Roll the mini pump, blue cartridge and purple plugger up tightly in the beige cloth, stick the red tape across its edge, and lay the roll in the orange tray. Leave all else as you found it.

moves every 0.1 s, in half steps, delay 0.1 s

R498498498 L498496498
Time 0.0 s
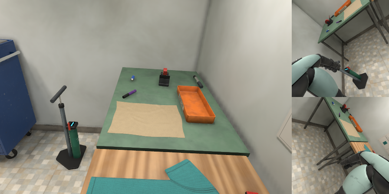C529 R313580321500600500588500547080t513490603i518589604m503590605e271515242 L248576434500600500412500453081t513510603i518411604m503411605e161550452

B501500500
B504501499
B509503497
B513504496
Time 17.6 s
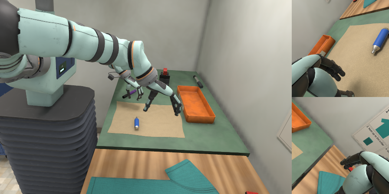C529 R519580374500600500600500496080t513490603i518589604m503590605e442515326 L493617461501600499404501527033t513483605i518438606m503438606e472579539

L483494579500518500500
L487494561500514500500e428484562
L488496549500512502500e405562539
L487496561502514502500e372610525
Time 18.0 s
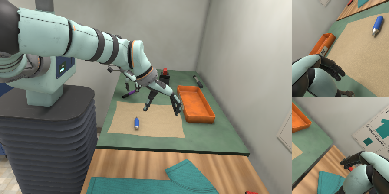C529 R519580374500600500600500496080t513490603i518589604m503590605e442515326 L490616476501600499408501540033t513483605i518438606m503438606e456570558

L484498583502516500500e367560535
L485498581502516498500e400486543
L489496557500512498500
L494496532500508500500
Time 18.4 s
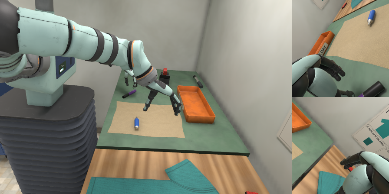C529 R519580374500600500600500496080t513490603i518589604m503590605e442515327 L487616492501600499414501551033t513483605i518438606m503438606e430580567

L499498512
L498498502
hold
hold
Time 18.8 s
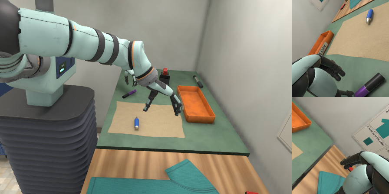C529 R519580374500600500600500496080t513490603i518589604m503590605e442515327 L486616495500600499415501553033t513483605i518438606m503438606e425576569

hold
hold
hold
L498500498
hold
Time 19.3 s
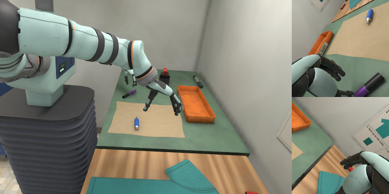C529 R519580374500600500600500496080t513490603i518589604m503590605e442515327 L486616495500600500415501553033t513483605i518438606m503438606e426576569

hold
hold
L496510500
L494524499500502500500
